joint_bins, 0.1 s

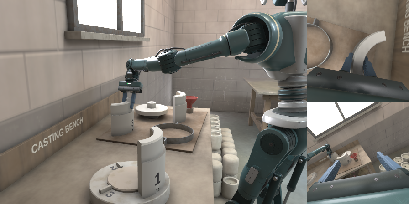R joints -33 28 76 134 -63 76 -26, 278 -389 385, 82 52 -22, 48 -85 -20, 110. L joints 67 39 -69 50 -126 102 134, 528 458 137, -26 35 -90, 81 59 0, 30. Torso joints 478. Base. Camera -453 1074 434, 76 -60 -23, -62 -79 1

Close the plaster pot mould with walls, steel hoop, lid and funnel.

128 128 129 128 129 129 128 255 130 130 129 133 129 132 129 1 128 128 128 128
